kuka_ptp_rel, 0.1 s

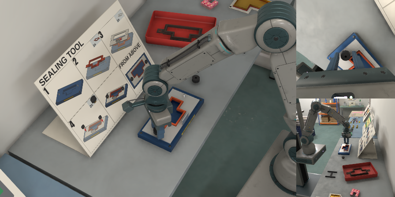R joints 2 20 28 114 -12 49 -26, 465 160 46, -1 0 -100, 85 -53 -1, 37. Torso joints 380. Base. Camera -48 834 1194, 41 -50 -76, -80 -60 -3

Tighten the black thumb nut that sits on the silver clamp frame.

PTP_REL {A1 2.14, A2 0.39, A3 2.63, A4 0.03, A5 -1.47, A6 0.34, A7 -11.67}
